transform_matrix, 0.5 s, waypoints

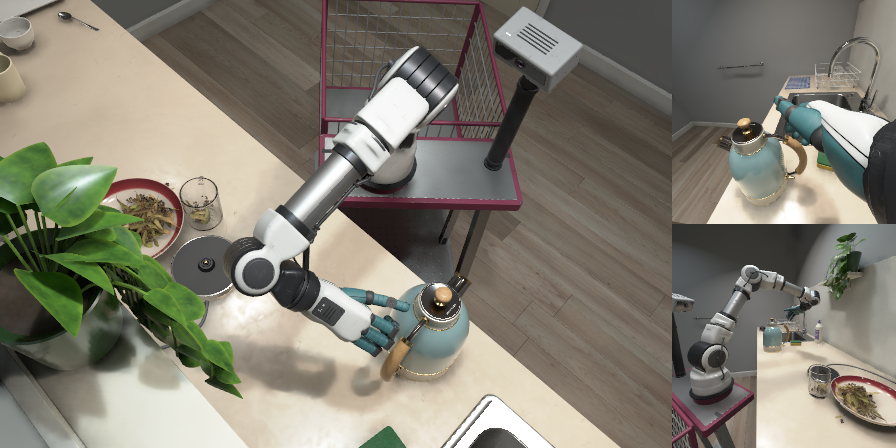R 794 -174 245, -38 53 -76, 76 64 7, 0, tips 65 96 79, 23 81 105, 4 84 111, -14 78 106. Camera 1175 -284 1099, -54 5 -84, 1 100 5
matrix: -0.524 0.762 -0.379 0.794 0.555 0.644 0.527 -0.174 0.646 0.066 -0.760 0.245; gripper: 0.000; thumb: 0.065 0.096 0.079; index: 0.023 0.081 0.105; middle: 0.004 0.084 0.111; ring: -0.014 0.078 0.106

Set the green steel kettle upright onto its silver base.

matrix: -0.541 0.728 -0.421 0.866 0.481 0.678 0.556 -0.145 0.690 0.099 -0.717 0.213
